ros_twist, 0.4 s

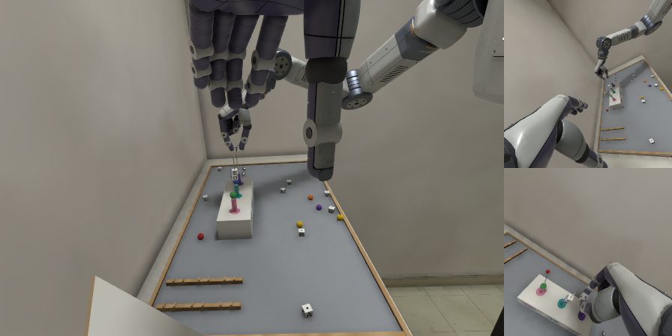R 553 -279 208, 0 9 -100, 100 -1 0, 2, tips 15 34 124, 16 58 126, 6 45 63, -10 43 55, -22 41 51. L 479 151 363, 11 -23 -97, -40 88 -26, 96, tips 15 12 123, 21 -106 124, 4 -106 125, -13 -107 122, -28 -104 102. Base. Camera 493 349 408, 3 -92 -39, -100 -1 -7

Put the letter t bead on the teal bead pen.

right_twist: {linear: {x: 0.012, y: 0.018, z: -0.003}, angular: {x: -0.02, y: -0.01, z: 0.19}}
right_gripper: {position: 0.000}
right_thumb: {thumb_x: 0.000, thumb_y: 0.000, thumb_z: 0.000}
right_index: {index_x: 0.000, index_y: 0.000, index_z: 0.000}
right_middle: {middle_x: 0.000, middle_y: 0.000, middle_z: 0.000}
right_ring: {ring_x: 0.000, ring_y: 0.000, ring_z: 0.000}
right_little: {little_x: 0.000, little_y: 0.000, little_z: 0.000}
left_twist: {linear: {x: 0.000, y: 0.000, z: 0.000}, angular: {x: 0.00, y: 0.00, z: 0.00}}
left_gripper: {position: 0.096}
left_thumb: {thumb_x: 0.000, thumb_y: 0.000, thumb_z: 0.000}
left_index: {index_x: 0.000, index_y: 0.000, index_z: 0.000}
left_middle: {middle_x: 0.000, middle_y: 0.000, middle_z: 0.000}
left_ring: {ring_x: 0.000, ring_y: 0.000, ring_z: 0.000}
left_little: {little_x: 0.000, little_y: 0.000, little_z: 0.000}
cmd_vel: {linear: {x: 0.000, y: 0.000}, angular: {z: 0.000}}
